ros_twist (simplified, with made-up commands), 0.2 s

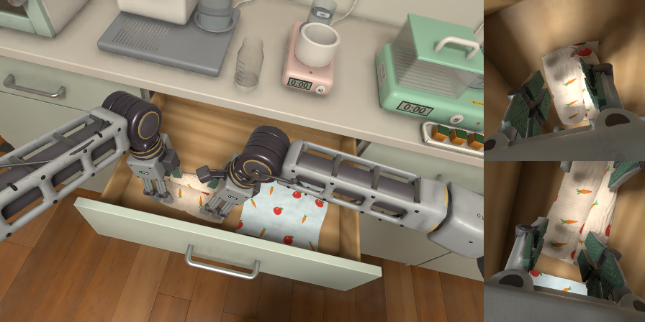R 482 339 734, 2 32 -95, 100 0 2, 56. L 492 460 730, 2 -16 -99, 100 -1 2, 56. Camera 188 304 1354, 55 -1 -83, 18 -98 13

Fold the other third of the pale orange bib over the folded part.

right_twist: {linear: {x: -0.006, y: 0.001, z: -0.001}, angular: {x: -0.03, y: 0.05, z: -0.01}}
right_gripper: {position: 0.056}
left_twist: {linear: {x: -0.005, y: -0.002, z: 0.000}, angular: {x: 0.00, y: 0.07, z: 0.00}}
left_gripper: {position: 0.056}
